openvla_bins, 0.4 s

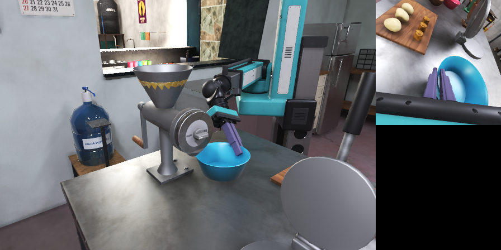R 172 89 786, 31 83 -46, -72 -11 -68, 7. Camera 445, -1 -93 -36

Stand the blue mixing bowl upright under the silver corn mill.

88 151 86 128 168 143 0
